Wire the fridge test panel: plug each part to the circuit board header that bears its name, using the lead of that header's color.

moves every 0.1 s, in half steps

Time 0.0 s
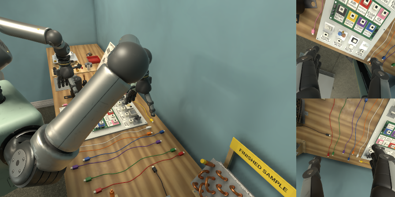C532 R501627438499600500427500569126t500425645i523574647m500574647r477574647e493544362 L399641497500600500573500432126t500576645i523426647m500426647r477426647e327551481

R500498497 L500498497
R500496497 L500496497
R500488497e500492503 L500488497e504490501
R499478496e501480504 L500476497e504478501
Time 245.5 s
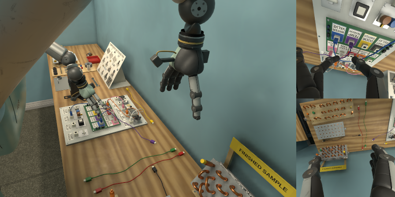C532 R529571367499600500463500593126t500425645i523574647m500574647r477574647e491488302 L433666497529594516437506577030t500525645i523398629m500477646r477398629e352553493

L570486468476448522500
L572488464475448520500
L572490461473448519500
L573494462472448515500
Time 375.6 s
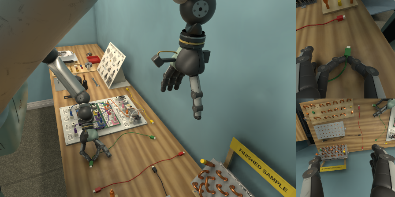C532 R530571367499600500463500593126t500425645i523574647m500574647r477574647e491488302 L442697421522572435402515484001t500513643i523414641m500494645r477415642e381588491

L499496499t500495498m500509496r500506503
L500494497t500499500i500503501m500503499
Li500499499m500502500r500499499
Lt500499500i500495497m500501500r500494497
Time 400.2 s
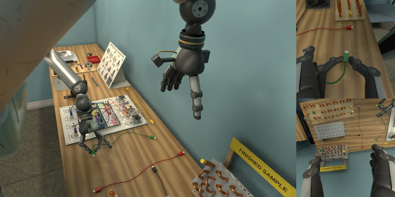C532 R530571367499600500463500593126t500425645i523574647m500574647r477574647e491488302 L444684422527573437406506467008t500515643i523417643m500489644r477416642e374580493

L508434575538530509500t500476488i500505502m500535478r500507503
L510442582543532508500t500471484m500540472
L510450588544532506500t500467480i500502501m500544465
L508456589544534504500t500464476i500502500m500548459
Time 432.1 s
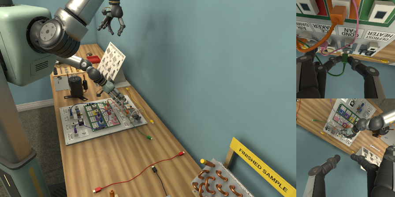C532 R460570541499600499411500545026t500477645i523601631m500521646r477601631e473488466 L461681545560578516461511592009t500513643i523422645m500485646r477422645e344601547

L519498474500504500500 B504507509
L518498476 B503507508
L517498480500502500500 B502506507
L514498480 B502505506
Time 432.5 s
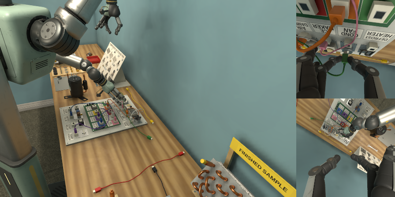C532 R455571546499600499410500543026t500477645i523601631m500521646r477601631e471488471 L461682545560578517461511591009t500513643i523422645m500485646r477422645e344601547

L512498481500502500500 B502504506
L511498486500502500500 B502504505
L508498489 B502503504
L507498490500502500500 B502503503
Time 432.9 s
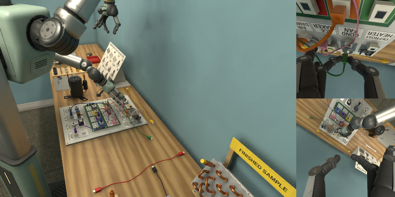C532 R453570549499600499409500542026t500477645i523601631m500521646r477601631e469488474 L461681545560578517461511591009t500513643i523422645m500485646r477422645e344602547

L504498493 B501502503
L503496494
L500498494 B500501501
hold
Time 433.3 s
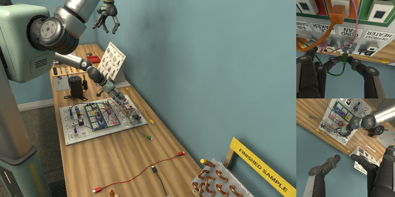C532 R451571550499600499409500541026t500477645i523601631m500521646r477601631e469488475 L461681545560578517461511591009t500513643i523422645m500485646r477422645e344602547

hold
hold
R506524500497506503500
R516554501494512506500 Lm500532482
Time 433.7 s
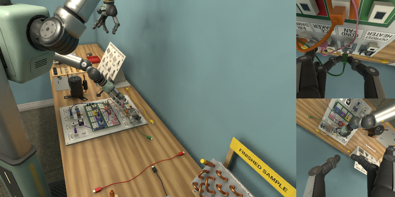C532 R452571550499600499409499542026t500477645i523601631m500521646r477601631e469489476 L461681545560578517461511591009t500513643i523422645m500485646r477422645e344602547

R527578501493518510500
R533592504492522511500
R537604502490526513500
R537608502489526514500e533570532
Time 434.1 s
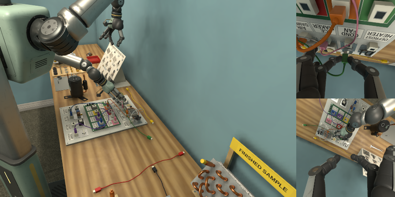C532 R459592551489599493418495557026t500477645i523601631m500521646r477601631e478502482 L461682545560578517461511591009t500513643i523422645m500485646r477422645e344602547

R537608502490526513500e530576532
R534608502490526513500e533590532
R534610502490528513500
R537612502490528513500
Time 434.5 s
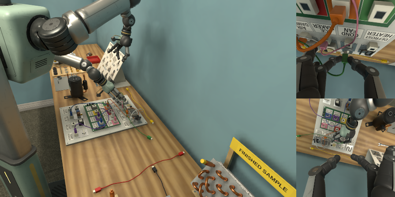C532 R467616551477597488432493573026t500477645i523601631m500521646r477601631e485520487 L461681545560578517461511591009t500513643i523422645m500485646r477422645e344602547

R534610502490526513500e510600532
R530610501489524511500
R520614500490522510500
R510612498494520509500
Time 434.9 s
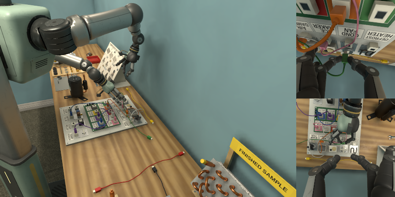C532 R473638552467593485445494583026t500477645i523601631m500521646r477601631e486540494 L461682545560578517461511591009t500513643i523422645m500485646r477422645e344602547

R500604494496516507500
R496594493496514507500
R493568496497510503500
R491546497499506501500
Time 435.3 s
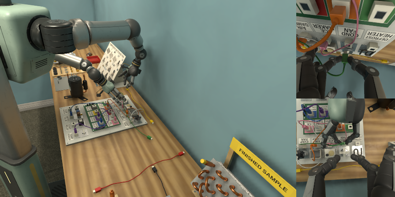C532 R474661551460590485456495590026t500477645i523601631m500521646r477601631e484556497 L461682545560578517461511591009t500513643i523422645m500485646r477422645e344602547

R493526499
R494514497500502500500
R497504497
R497500497
